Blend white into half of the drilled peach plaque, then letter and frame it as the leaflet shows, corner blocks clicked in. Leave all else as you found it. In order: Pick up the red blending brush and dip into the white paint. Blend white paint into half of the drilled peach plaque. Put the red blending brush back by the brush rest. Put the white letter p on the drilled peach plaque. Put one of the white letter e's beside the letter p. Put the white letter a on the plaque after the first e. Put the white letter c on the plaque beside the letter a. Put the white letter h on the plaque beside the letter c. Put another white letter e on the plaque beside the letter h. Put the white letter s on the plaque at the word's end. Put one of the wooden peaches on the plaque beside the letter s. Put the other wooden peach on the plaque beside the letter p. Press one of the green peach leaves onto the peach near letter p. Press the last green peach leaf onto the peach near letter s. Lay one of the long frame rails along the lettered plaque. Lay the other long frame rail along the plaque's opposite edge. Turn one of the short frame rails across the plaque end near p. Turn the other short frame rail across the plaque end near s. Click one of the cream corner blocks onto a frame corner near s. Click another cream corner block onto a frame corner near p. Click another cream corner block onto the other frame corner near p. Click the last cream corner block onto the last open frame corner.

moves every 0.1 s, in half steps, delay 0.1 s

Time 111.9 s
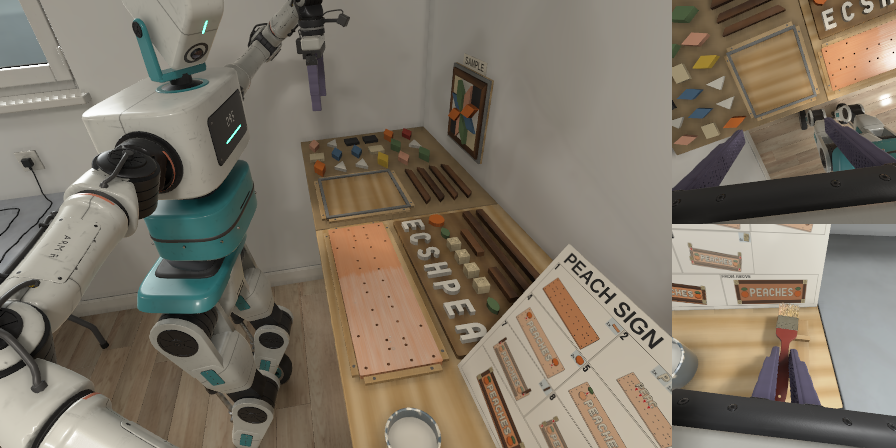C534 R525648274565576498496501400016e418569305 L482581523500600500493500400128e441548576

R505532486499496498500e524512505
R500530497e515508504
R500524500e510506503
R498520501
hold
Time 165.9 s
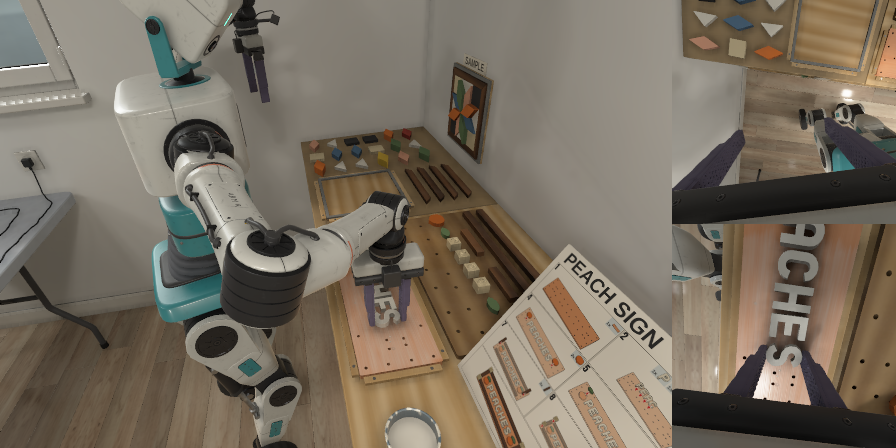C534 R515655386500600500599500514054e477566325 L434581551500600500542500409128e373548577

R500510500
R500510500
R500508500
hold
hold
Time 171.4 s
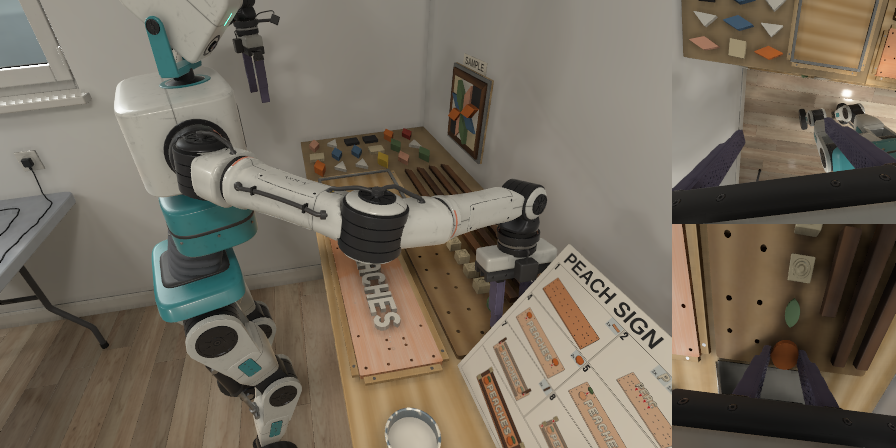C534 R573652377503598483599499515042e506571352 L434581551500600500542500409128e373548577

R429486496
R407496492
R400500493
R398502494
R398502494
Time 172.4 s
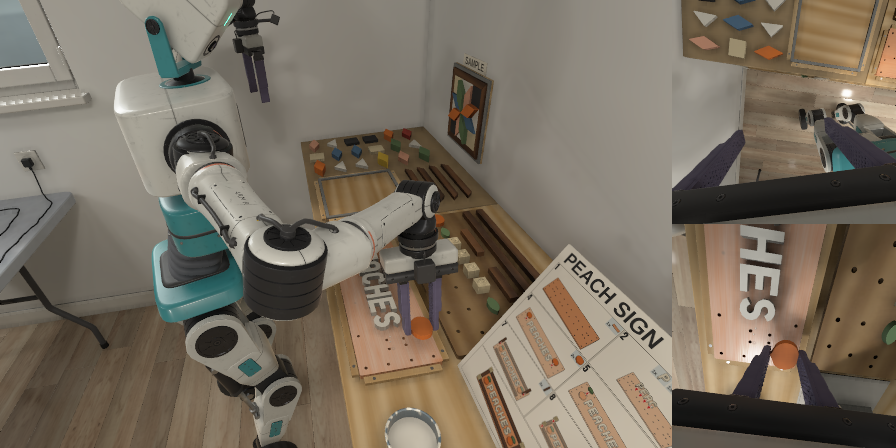C534 R525649373504598483599499515042e477566325 L434581551500600500542500409128e373548577

R442514496
R468522497
R487524500
R496514501
hold
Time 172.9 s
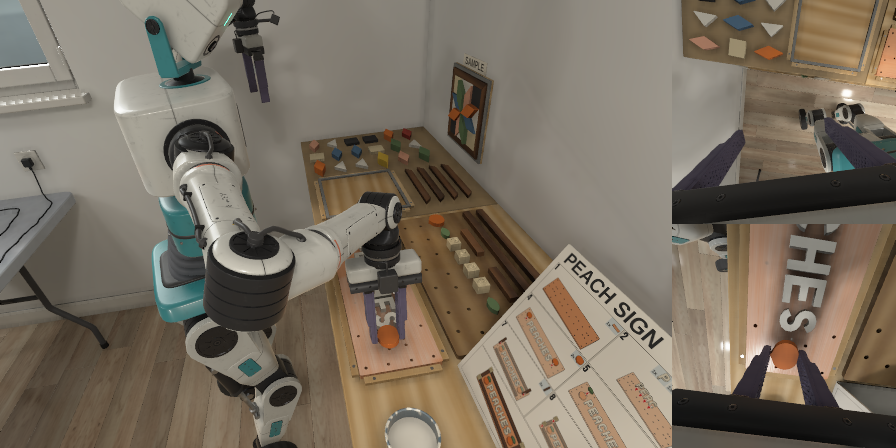C534 R514654372503598483599500515042e474565323 L434581551500600500542500409128e373548577

R500500500
hold
hold
hold
hold
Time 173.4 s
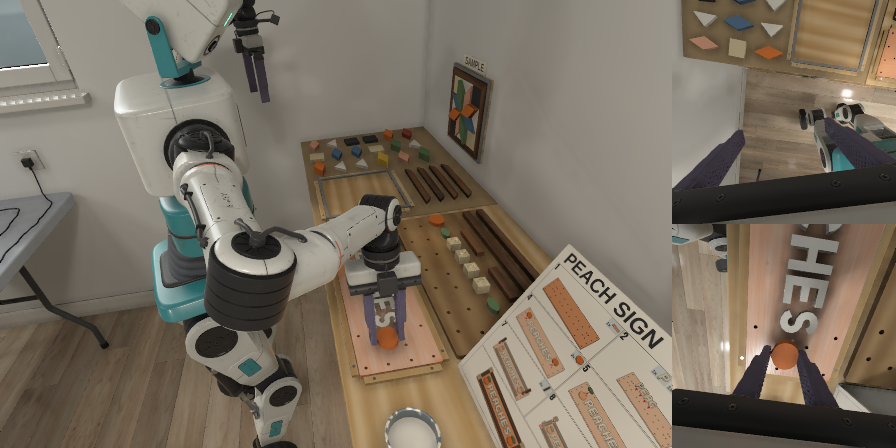C534 R514654373503598483599500515042e473565323 L434581551500600500542500409128e373548577

R500502500
R500504500
R500508500
R500510500
R500510500
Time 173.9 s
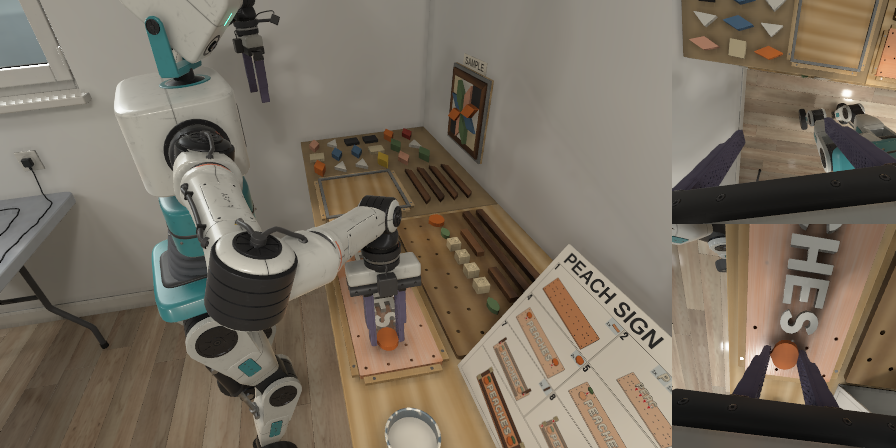C534 R514655373503598483599500515042e474565323 L434581551500600500542500409128e373548577

R500508500
R500508500
R500508500
R500506500
R500504500
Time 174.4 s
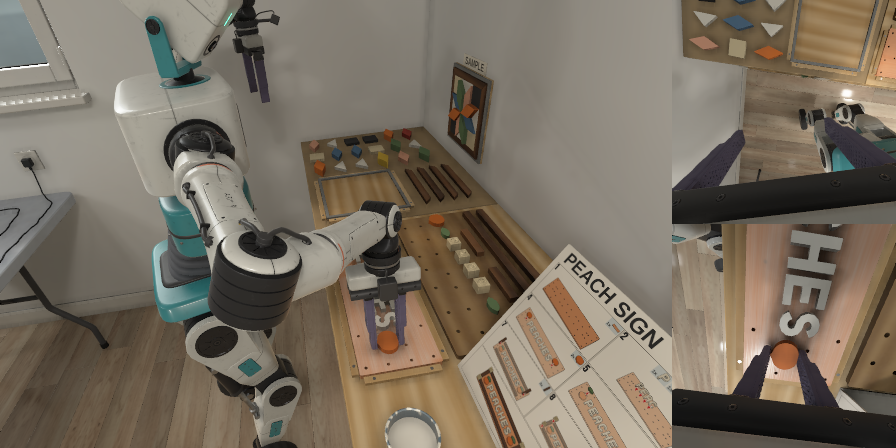C534 R514657372503598483599500515042e475566324 L434581551500600500542500409128e373548577

hold
hold
R500500500
hold
hold
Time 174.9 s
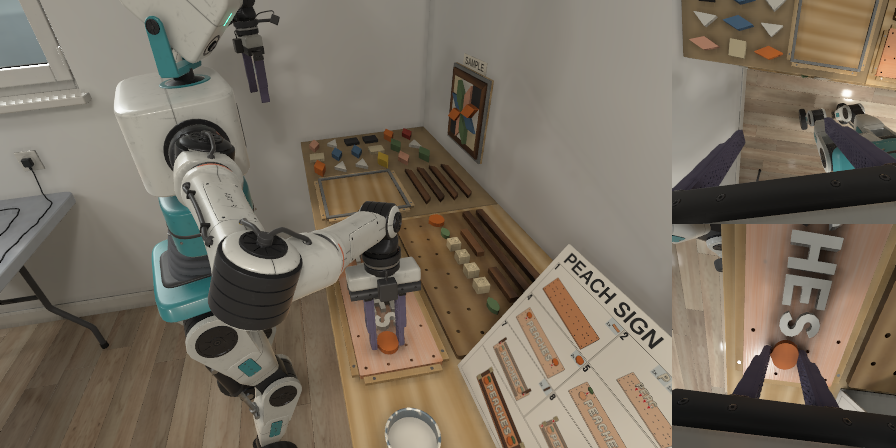C534 R514657373503598483599500515042e475566324 L434581551500600500542500409128e373548577

hold
R500500500500500500514
hold
hold
hold
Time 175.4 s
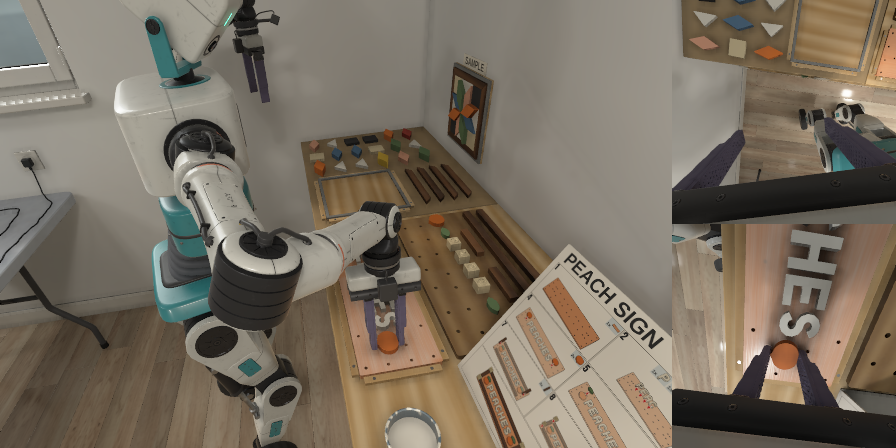C534 R514657372503598483599500515056e475566324 L434581551500600500542500409128e373548577

hold
hold
hold
hold
hold
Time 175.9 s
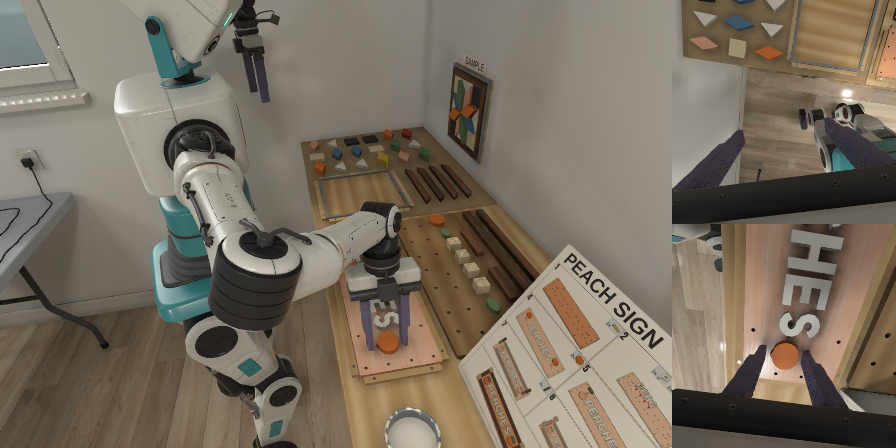C534 R514657372503598483599500515056e475566324 L434581551500600500542500409128e373548577

R501502502
hold
R500500500
hold
hold
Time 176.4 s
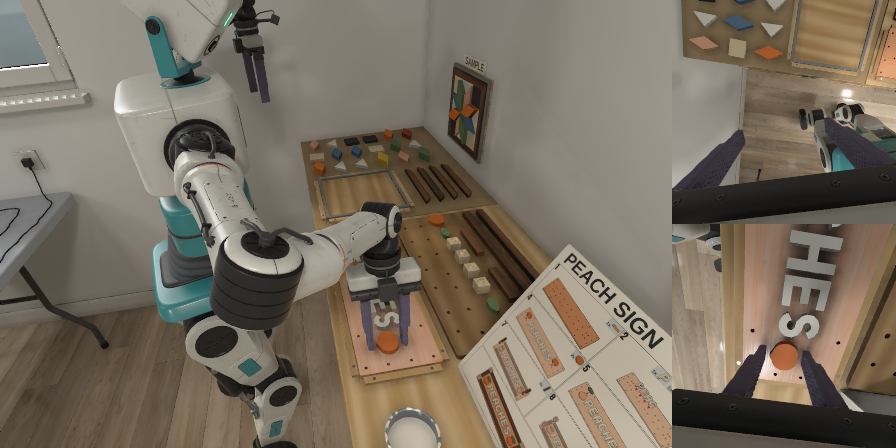C534 R514657373503598483599500515056e475566324 L434581551500600500542500409128e373548577

R500492500
R500478500
R503458508
R507444520
R519454546501500502500
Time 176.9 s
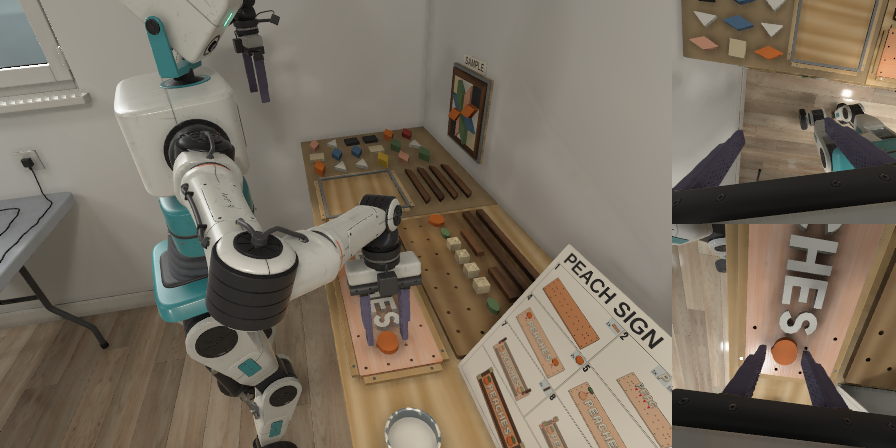C534 R514651374503598483599499514056e474565324 L434581551500600500542500409128e373548577

R535478576504500502500
R544496595506500501500
R546500601
R544500602506500501500
R546500601e574512575
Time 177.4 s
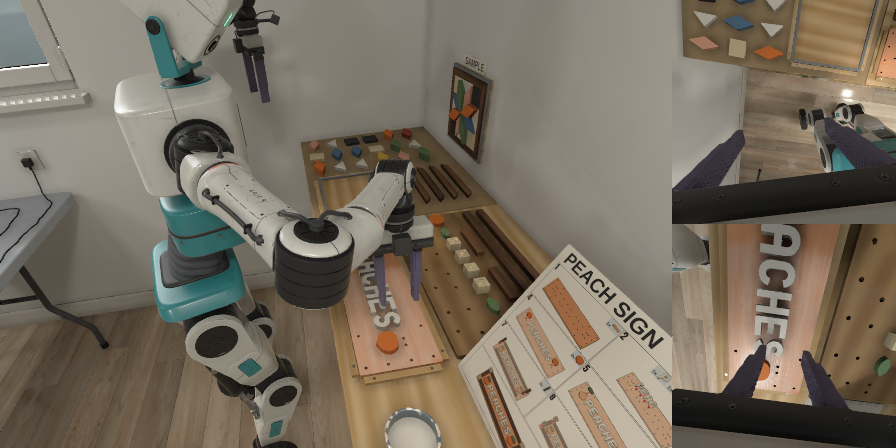C534 R524646396502599486599500515056e496570339 L434581551500600500542500409128e373548577

R546500601506500501500e566510578
R546500601507500500500e557508580
R544500599
R544500599506500498500
R546500601506500498500
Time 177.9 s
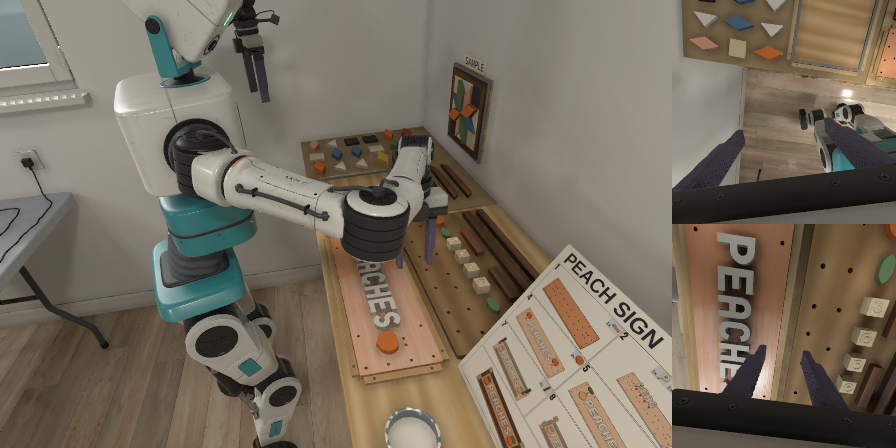C534 R536646424501600490599501514056e512573362 L434581551500600500542500409128e373548577

R547500600507500500500
R547498600
R547498600506498498500
R546500601506498498500
R547500600506500498500
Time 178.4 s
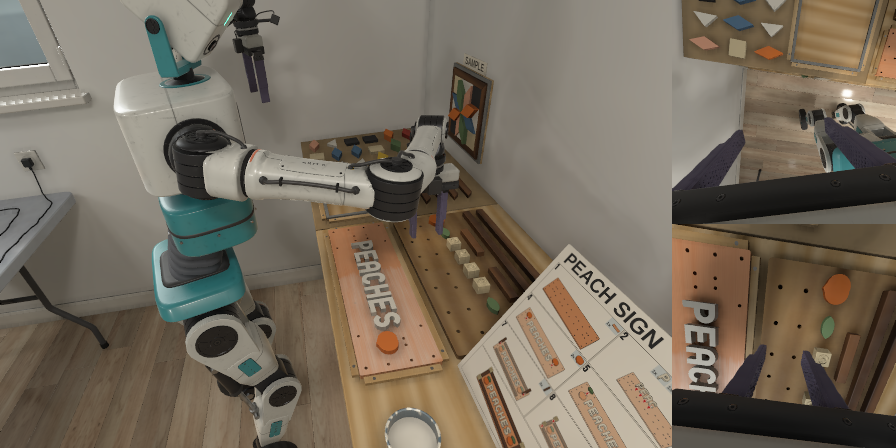C534 R549646452500600495599501515056e518575389 L434581551500600500542500409128e373548577

R546502598506500498500
R544504592506500498500
R536510571506500498500
R523518540
R511520514
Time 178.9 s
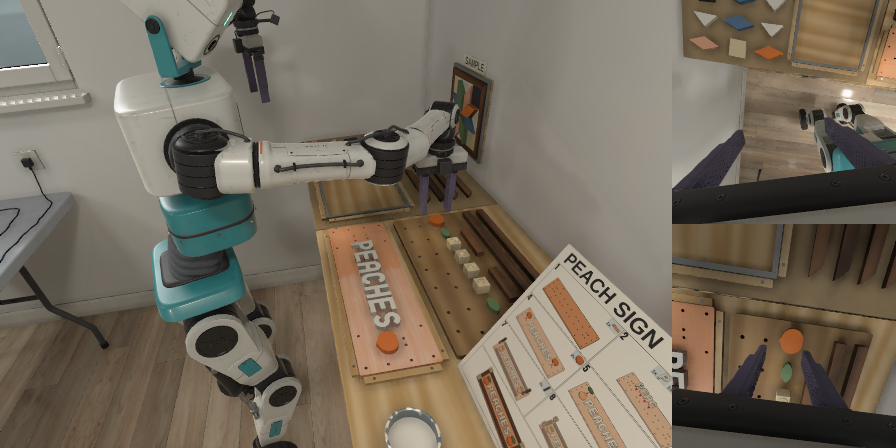C534 R558647474499600499599501514056e516575413 L434581551500600500542500409128e373548577

R505510504
hold
R502500499
hold
hold
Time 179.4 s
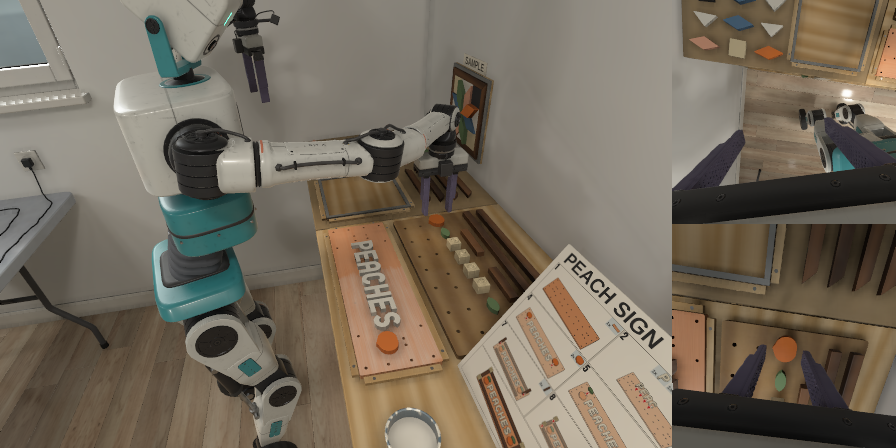C534 R559649476500600500599500514056e515576416 L434581551500600500542500409128e373548577

R500510500
R500518500
R500528500
R502532499
R500528500
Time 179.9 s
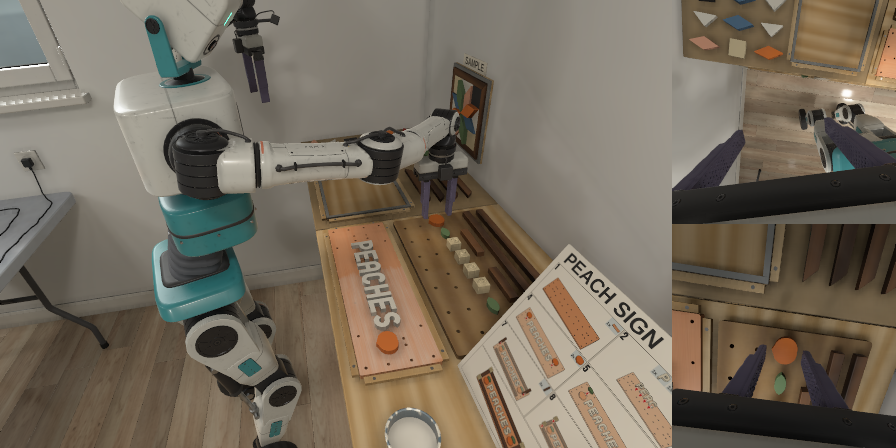C534 R559654476500600500599500514056e514578416 L434581551500600500542500409128e373548577

R500520500
R501512502
hold
hold
R500498500500500500474
